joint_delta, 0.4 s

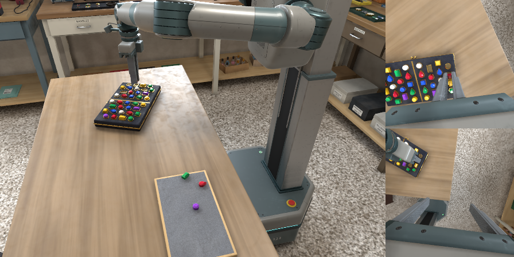R joints 121 52 -94 122 -63 97 -108, 460 -250 258, 0 0 -100, 0 -100 0, 128. L joints 100 8 -105 86 -79 77 53, 616 -42 59, 0 0 -100, -37 -93 0, 13. Torso joints 663. Base. Camera 615 1064 629, -17 -78 -60, -98 21 0

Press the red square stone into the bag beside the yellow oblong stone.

L500503500503500500500487 B500500500
